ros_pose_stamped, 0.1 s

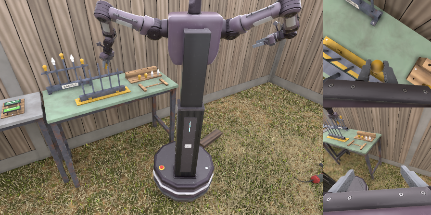R 265 -485 1184, 45 74 -49, 86 -52 0, 110. L 324 633 998, 19 31 -93, 85 -53 0, 27. Base. Camera -1188 164 1615, 83 1 -56, 1 -100 0
right_pose: {position: {x: 0.2646, y: -0.4847, z: 1.1841}, orientation: {x: -0.753, y: -0.424, z: -0.438, w: 0.247}}
right_gripper: {position: 0.1100}
left_pose: {position: {x: 0.3237, y: 0.6335, z: 0.9980}, orientation: {x: -0.859, y: -0.478, z: -0.161, w: 0.088}}
left_gripper: {position: 0.0273}
base: {forward: 0.0000, left: 0.0000, turn_left: 0.000}

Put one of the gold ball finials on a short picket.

right_pose: {position: {x: 0.2645, y: -0.4849, z: 1.1843}, orientation: {x: -0.754, y: -0.424, z: -0.437, w: 0.247}}
left_pose: {position: {x: 0.2920, y: 0.6705, z: 1.0151}, orientation: {x: -0.836, y: -0.517, z: -0.156, w: 0.096}}
left_gripper: {position: 0.0000}
base: {forward: 0.0001, left: 0.0001, turn_left: 0.000}
